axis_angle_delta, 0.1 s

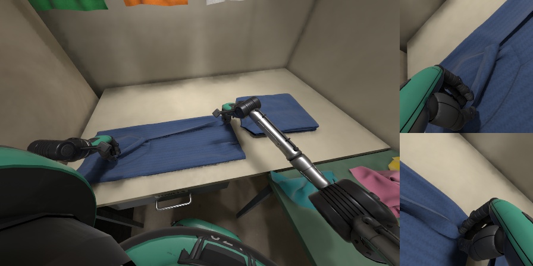R 595 51 867, 10 4 -99, 87 47 10, 4, tips 15 38 124, 21 57 126, 4 56 125, -12 57 122, -28 58 110. L 270 442 877, -2 -1 -100, -93 -36 3, 9, tips 15 -35 124, 20 -59 125, 4 -59 125, -12 -58 122, -28 -60 109. Base. Head 17 46. Camera 111 24 1340, 61 21 -77, 29 -96 -2

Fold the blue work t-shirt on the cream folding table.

right position: -0.4 -0.1 0.0; rotation: -0.39 0.92 0.00 4.0; gripper: 1.5; thumb: 0.0 -0.5 0.0; index: 0.0 0.4 -0.2; middle: 0.1 0.7 0.0; ring: 0.0 0.5 0.0; little: 0.1 0.4 0.0
left position: -0.3 -0.2 -0.1; rotation: -0.19 0.69 -0.70 3.5; gripper: 2.2; thumb: -0.1 0.7 0.1; index: 0.1 -0.5 0.0; middle: 0.0 -0.4 0.1; ring: 0.0 -0.6 -0.1; little: 0.1 -0.5 0.0
base: 0.0 0.0 0.0
head: -0.1 0.0
